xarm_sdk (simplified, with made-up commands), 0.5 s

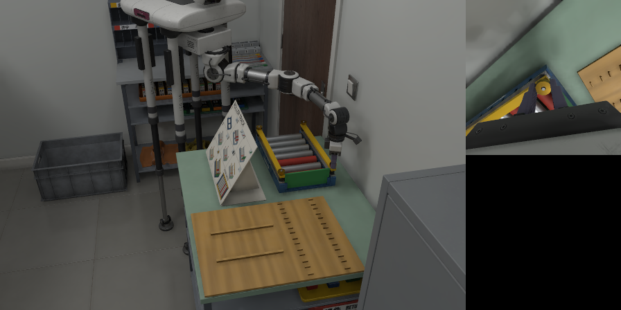R 920 61 107, 0 0 -100, 59 -81 0, 27. Base. Camera 1837 -1281 1169, -64 55 -54, 66 75 -2
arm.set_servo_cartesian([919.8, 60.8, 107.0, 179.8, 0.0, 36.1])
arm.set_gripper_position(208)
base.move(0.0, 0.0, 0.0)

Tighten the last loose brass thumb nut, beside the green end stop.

arm.set_servo_cartesian([917.9, 59.7, 106.9, 179.8, -0.1, -25.8])
arm.set_gripper_position(131)
base.move(-0.1, -0.2, 0.0)
